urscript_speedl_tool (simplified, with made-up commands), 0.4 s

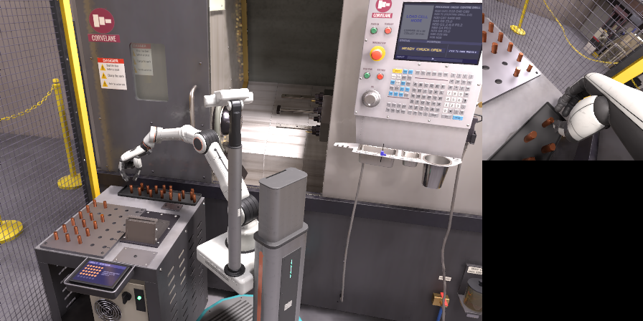R -604 921 1862, -9 100 0, -100 -8 -4, 18, tips 21 47 176, 34 86 178, 9 86 178, -14 57 93, -31 56 84. Base. Camera 1863, 0 40 92, 100 -1 0

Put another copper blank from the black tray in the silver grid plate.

speedl(in_tool([0.011, -0.007, 0.051, 0.00, 0.00, 0.00]), a=5)
rq_move(221)
set_thumb([0.000, 0.000, 0.000])
set_index([0.000, 0.000, 0.000])
set_middle([0.000, 0.000, 0.000])
set_ring([0.000, 0.000, 0.000])
set_little([0.000, 0.000, 0.000])
set_base([0.000, 0.000, 0.000])
